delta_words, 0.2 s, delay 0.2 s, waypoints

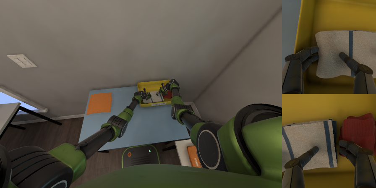R 223 886 582, -3 98 18, 99 0 14, 52, tips 0 -36 145, 12 34 147, -12 34 147. L 44 886 547, -5 91 42, 99 -1 14, 52, tips 0 35 146, 12 -34 147, -12 -34 147. Base. Head -8 56. Camera 1712, 0 83 56, 100 0 0

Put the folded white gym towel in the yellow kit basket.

R left 1 up 64 near 1 close 7t500505500i500496500m500496500 L left 2 up 64 near 1 tipaway 0 open 25t500512500i500488500m500486500 B500500500 E497498
